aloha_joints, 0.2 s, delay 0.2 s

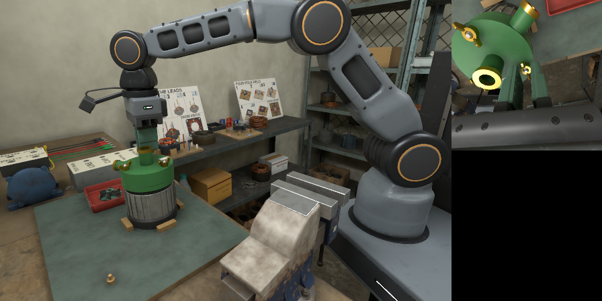R joints 20 33 69 0 78 146, 561 -186 1087, 0 0 -100, 24 -97 0, 15. Torso joints 499. Base. Camera 546 368 1259, -26 -90 -34, -96 29 -2
[0.352, 0.575, 1.201, -0.002, 1.364, 2.544, 0.16, 0.499, 0.000, 0.000, 0.000]

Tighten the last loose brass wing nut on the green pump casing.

[0.349, 0.565, 1.201, 0.003, 1.373, 1.601, 0.16, 0.499, 0.000, 0.000, 0.000]
